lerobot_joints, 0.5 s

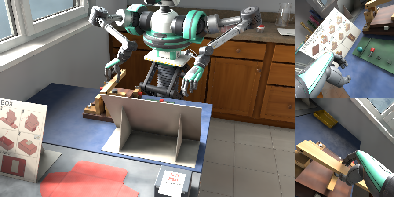R joints 112 18 -112 96 85 -101 150, 486 -80 914, 0 5 -100, 25 -97 -5, 24, tips 15 26 124, 24 65 126, 7 65 125, -10 43 56, -22 41 51. L joints 34 111 -43 136 70 -33 36, 399 328 910, 0 1 -100, -98 21 0, 30, tips 15 -24 124, 24 -69 125, 6 -69 126, -10 -40 66, -22 -39 59. Torso joints 233. Base. Camera 1609 800 1542, -76 -45 -46, -51 86 0
{"right_j1.pos": 112.2, "right_j2.pos": 18.2, "right_j3.pos": -111.7, "right_j4.pos": 96.2, "right_j5.pos": 84.8, "right_j6.pos": -101.2, "right_j7.pos": 150.3, "right_grip.pos": 25, "right_thumb_x.pos": 15.1, "right_thumb_y.pos": 25.8, "right_thumb_z.pos": 124.3, "right_index_x.pos": 24.4, "right_index_y.pos": 64.8, "right_index_z.pos": 125.6, "right_middle_x.pos": 6.5, "right_middle_y.pos": 65.5, "right_middle_z.pos": 124.7, "right_ring_x.pos": -10.3, "right_ring_y.pos": 42.7, "right_ring_z.pos": 55.6, "right_little_x.pos": -21.8, "right_little_y.pos": 41.5, "right_little_z.pos": 51.0, "left_j1.pos": 34.3, "left_j2.pos": 111.0, "left_j3.pos": -43.3, "left_j4.pos": 135.5, "left_j5.pos": 70.1, "left_j6.pos": -33.3, "left_j7.pos": 35.7, "left_grip.pos": 31, "left_thumb_x.pos": 15.2, "left_thumb_y.pos": -24.4, "left_thumb_z.pos": 124.3, "left_index_x.pos": 24.0, "left_index_y.pos": -68.9, "left_index_z.pos": 125.0, "left_middle_x.pos": 6.3, "left_middle_y.pos": -69.4, "left_middle_z.pos": 125.8, "left_ring_x.pos": -10.1, "left_ring_y.pos": -40.3, "left_ring_z.pos": 66.2, "left_little_x.pos": -21.6, "left_little_y.pos": -38.7, "left_little_z.pos": 59.3, "t1.pos": 233.0, "forward.pos": 0.0, "left.pos": 0.0, "turn_left.pos": 0.0}

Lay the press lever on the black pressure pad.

{"right_j1.pos": 110.8, "right_j2.pos": 25.6, "right_j3.pos": -108.5, "right_j4.pos": 99.2, "right_j5.pos": 86.1, "right_j6.pos": -95.4, "right_j7.pos": 147.9, "right_grip.pos": 10, "right_thumb_x.pos": 19.0, "right_thumb_y.pos": 53.0, "right_thumb_z.pos": 115.3, "right_index_x.pos": 22.0, "right_index_y.pos": 50.2, "right_index_z.pos": 120.8, "right_middle_x.pos": 5.8, "right_middle_y.pos": 54.8, "right_middle_z.pos": 120.2, "right_ring_x.pos": -10.6, "right_ring_y.pos": 42.6, "right_ring_z.pos": 55.6, "right_little_x.pos": -21.3, "right_little_y.pos": 41.5, "right_little_z.pos": 51.0, "left_j1.pos": 34.3, "left_j2.pos": 111.1, "left_j3.pos": -43.3, "left_j4.pos": 135.6, "left_j5.pos": 70.0, "left_j6.pos": -33.3, "left_j7.pos": 35.8, "left_grip.pos": 31, "left_thumb_x.pos": 15.4, "left_thumb_y.pos": -24.4, "left_thumb_z.pos": 124.3, "left_index_x.pos": 24.0, "left_index_y.pos": -68.9, "left_index_z.pos": 125.0, "left_middle_x.pos": 6.3, "left_middle_y.pos": -69.5, "left_middle_z.pos": 125.7, "left_ring_x.pos": -10.2, "left_ring_y.pos": -40.1, "left_ring_z.pos": 65.6, "left_little_x.pos": -21.4, "left_little_y.pos": -38.7, "left_little_z.pos": 59.3, "t1.pos": 233.0, "forward.pos": 0.0, "left.pos": 0.1, "turn_left.pos": 0.0}
